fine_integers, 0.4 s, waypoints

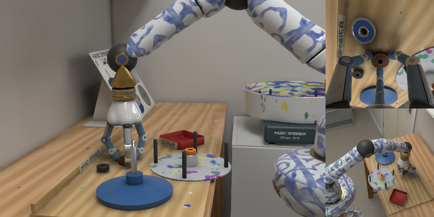R 587 -51 25, -1 1 -100, -96 27 1, 42, tips 0 -28 146, 25 15 146, -25 15 146. Camera 436 918 351, 6 -98 -20, -100 -5 -2
58712,-5064,2532,19020,-25001,-145,4157,0,-2773,14629,2509,1499,14646,-2517,1520,14638

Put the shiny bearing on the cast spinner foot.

59506,-6043,4562,17073,-26381,-148,5701,0,-3639,14619,3134,1815,14637,-3264,1845,14638
